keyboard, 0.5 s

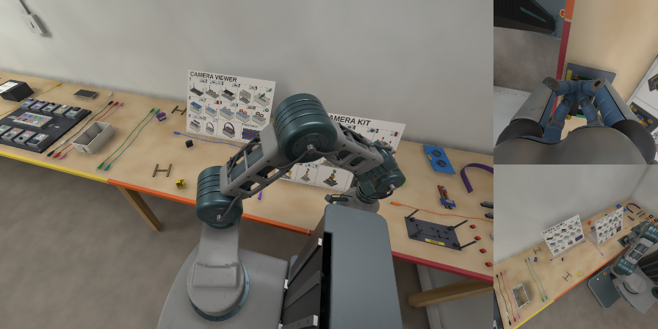R 340 678 317, 0 100 0, 73 0 68, 0, tips 0 -9 157, 9 0 158, 0 9 158, -9 0 158. Base. Head -74 50. Camera 749, 0 77 64, 100 0 0

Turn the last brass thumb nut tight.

> a1 r1 e52
